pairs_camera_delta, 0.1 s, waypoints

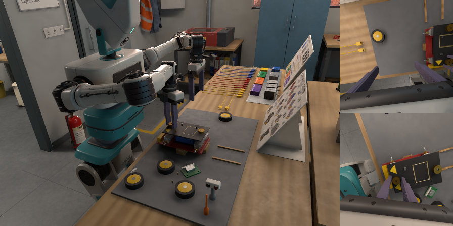R 8 48 1093, 5 89 46, 64 32 -70, 34. L 138 -103 1237, 5 89 46, -44 43 -79, 128. Base. Camera 658, -5 -89 -46

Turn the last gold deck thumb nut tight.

R: position x=+0 y=+0 z=+0 grip=-18 | L: position x=+0 y=+0 z=-1 rotation rx=+0.0 ry=-0.7 rz=-0.1 | base forward=+0 left=+0 turn_left=+0.0
